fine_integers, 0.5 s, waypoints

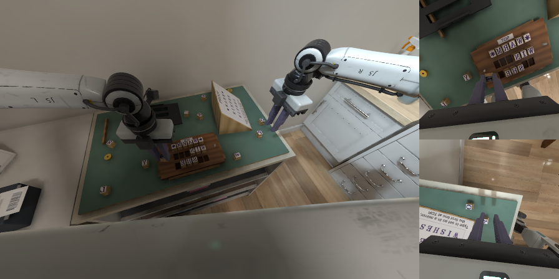R 476 -281 84, -1 1 -100, -98 -22 1, 26. L 372 138 80, -1 0 -100, -7 -100 0, 20. Base. Head -5 56. Camera 141 -6 513, 56 -4 -83, -8 -100 0
47583,-28134,8377,-24540,19611,161,2620,37227,13776,8047,-31387,1049,99,2011,0,0,0,-792,9799

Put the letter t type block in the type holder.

47755,-28318,8377,-24543,19643,85,2620,39884,7655,7933,-26812,16456,-43,1405,1,0,0,-788,9798
